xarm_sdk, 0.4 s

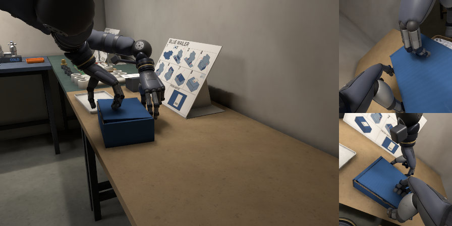R 433 -38 904, -12 1 -99, 99 -1 -12, 47, tips 15 16 124, 21 78 125, 4 78 125, -13 78 122, -28 79 109. L 584 -23 859, 0 0 -100, -3 100 0, 89, tips 15 5 124, 24 -99 125, 7 -99 125, -10 -40 66, -21 -39 60. Base. Camera 343 -860 1170, 33 88 -34, 94 -35 1
right.set_servo_cartesian([433.1, -38.4, 903.7, -173.3, -0.3, 89.6])
right.set_gripper_position(416)
right.move_thumb(14.9, 16.1, 124.0)
right.move_index(20.9, 77.9, 125.4)
right.move_middle(4.4, 78.3, 125.4)
right.move_ring(-12.8, 78.0, 121.8)
right.move_little(-27.9, 79.5, 109.1)
left.set_servo_cartesian([583.6, -23.3, 859.4, -179.7, 0.0, -178.2])
left.set_gripper_position(789)
left.move_thumb(14.8, 5.3, 124.4)
left.move_index(23.5, -98.9, 125.1)
left.move_middle(6.5, -98.7, 125.4)
left.move_ring(-9.6, -40.5, 66.3)
left.move_little(-21.3, -39.1, 59.8)
base.move(0.0, 0.0, 0.0)

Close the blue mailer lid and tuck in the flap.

right.set_servo_cartesian([431.0, -43.4, 904.2, -184.2, 0.3, 89.0])
right.set_gripper_position(414)
right.move_thumb(15.0, 16.1, 124.0)
right.move_index(20.9, 77.8, 125.2)
right.move_middle(4.3, 78.0, 125.6)
right.move_ring(-12.7, 78.7, 121.1)
right.move_little(-28.0, 79.6, 109.1)
left.set_servo_cartesian([584.5, -23.0, 858.9, -179.7, 0.0, -178.2])
left.set_gripper_position(788)
left.move_thumb(14.9, 5.2, 124.4)
left.move_index(23.6, -98.4, 125.3)
left.move_middle(6.5, -99.0, 125.3)
left.move_ring(-10.1, -40.5, 66.1)
left.move_little(-21.0, -39.4, 60.1)
